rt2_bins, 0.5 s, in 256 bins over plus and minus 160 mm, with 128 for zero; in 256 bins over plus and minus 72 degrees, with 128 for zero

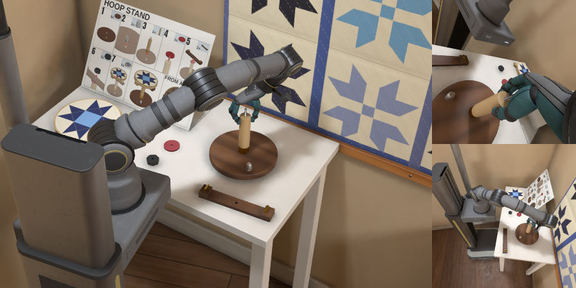R 440 -208 145, 1 0 -100, -40 92 0, 25, tips 12 20 104, 20 58 105, 5 58 105. Base. Camera -1040 -697 1425, 70 27 -66, 37 -93 1

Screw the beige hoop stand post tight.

0 128 127 129 128 128 29 223 128 128 128 128 127 128 128 128 128 128 128 128
